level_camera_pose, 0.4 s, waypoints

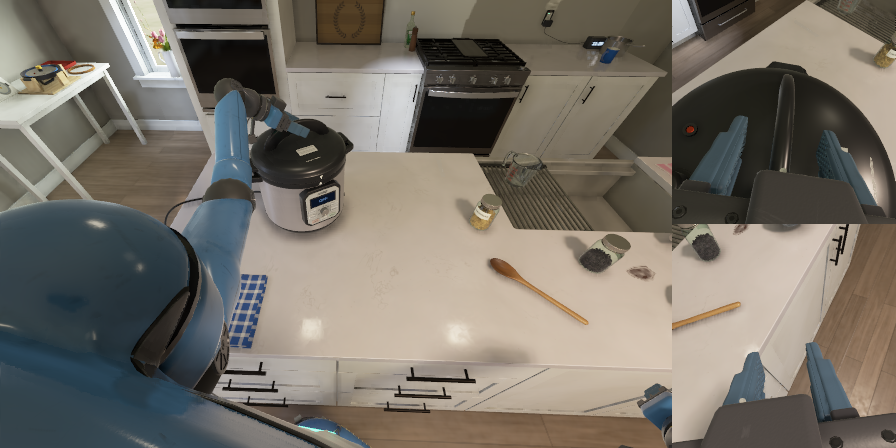R 582 571 89, 64 65 42, 54 0 -84, 40. L -114 445 805, 69 60 40, 49 1 -87, 66. Base. Head 32 48. Camera 1715, 0 74 67, 100 0 0
R646643272564565542554500416040 L471611451569560540549501413066 B500500500 E500500

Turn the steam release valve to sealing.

L469603450568561541551501414026
